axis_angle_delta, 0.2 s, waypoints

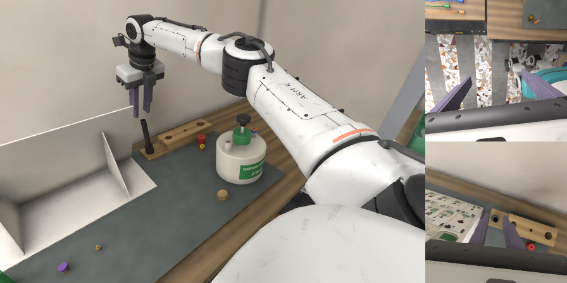R 695 -404 197, 33 0 -94, 0 -100 0, 34. L 230 340 371, 0 0 -100, 0 -100 0, 128. Base. Head -51 35. Camera 125 -69 504, 51 -64 -57, -78 -62 0

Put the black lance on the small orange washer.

right position: 0.1 -0.1 -0.3; rotation: -0.54 -0.84 -0.08 0.4
left position: 0.0 0.0 0.0
base: 0.0 0.0 0.0
